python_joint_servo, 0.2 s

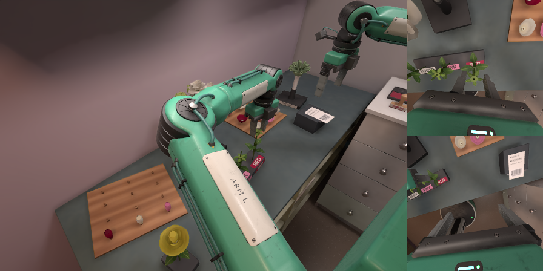R joints 147 65 -123 115 -62 99 -135, 450 -364 335, 0 0 -100, 0 -100 0, 110. L joints 106 -5 -101 75 109 -82 74, 554 -164 184, 0 -1 -100, -7 -100 1, 40. Torso joints 509. Base. Camera 177 345 687, 62 -43 -65, -59 -80 -3
right.servo_j([2.569, 1.142, -2.147, 2.008, -1.083, 1.736, -2.352])
right.gripper.move(0.110)
left.servo_j([1.852, -0.090, -1.760, 1.311, 1.901, -1.435, 1.283])
left.gripper.move(0.040)
torso.move(0.509)
base.move(0.000, 0.000, 0.000)

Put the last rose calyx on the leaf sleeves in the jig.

left.servo_j([1.845, -0.089, -1.764, 1.313, 1.893, -1.427, 1.285])
left.gripper.move(0.036)
